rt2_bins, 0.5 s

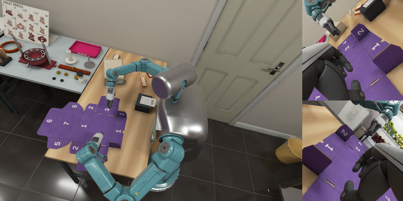R 461 -140 95, -1 15 -99, 0 99 15, 12, tips 17 28 107, 17 67 108, 6 43 75. L 460 149 95, 0 -15 -99, 0 99 -15, 12, tips 17 -28 106, 17 -66 108, 6 -43 74. Base. Camera 283 551 1070, -8 -63 -77, -98 -8 16

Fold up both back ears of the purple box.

0 210 102 90 126 127 128 221 128 128 128 128 128 128 128 128 128 210 155 90 129 129 128 222 128 128 128 128 128 128 128 128 128 128 128 128
